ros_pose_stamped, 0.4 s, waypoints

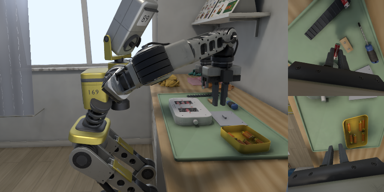R 398 -311 163, 0 0 -100, 99 13 0, 17. L 509 212 97, 1 0 -100, 67 -74 0, 13. Base. Camera 136 -999 383, 1 96 -27, 100 -2 -2
right_pose: {position: {x: 0.3976, y: -0.3112, z: 0.1630}, orientation: {x: -0.659, y: -0.752, z: 0.001, w: 0.001}}
right_gripper: {position: 0.0169}
left_pose: {position: {x: 0.5090, y: 0.2122, z: 0.0973}, orientation: {x: 0.933, y: 0.359, z: 0.004, w: 0.000}}
left_gripper: {position: 0.0130}
base: {forward: 0.0000, left: 0.0000, turn_left: 0.000}

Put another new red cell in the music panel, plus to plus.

right_pose: {position: {x: 0.3976, y: -0.3113, z: 0.1629}, orientation: {x: -0.659, y: -0.752, z: 0.000, w: 0.001}}
left_pose: {position: {x: 0.4485, y: 0.1220, z: 0.0969}, orientation: {x: 0.998, y: -0.070, z: 0.000, w: 0.001}}
left_gripper: {position: 0.0000}
base: {forward: -0.0002, left: 0.0000, turn_left: 0.000}
